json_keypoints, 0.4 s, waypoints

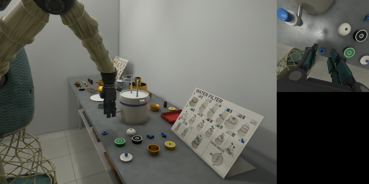R 614 -115 127, 0 0 -100, 26 -97 0, 40. Base. Camera 535 -1061 557, 24 92 -31, 97 -24 4
{"arm": {"points": [613.2, -115.3, 246.5, 605.7, -86.3, 126.5, 621.5, -144.6, 126.6]}, "base": [0.0, 0.0, 0.000]}

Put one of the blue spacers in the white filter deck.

{"arm": {"points": [606.7, -120.5, 197.9, 599.2, -91.6, 77.8, 615.0, -149.9, 78.0]}}
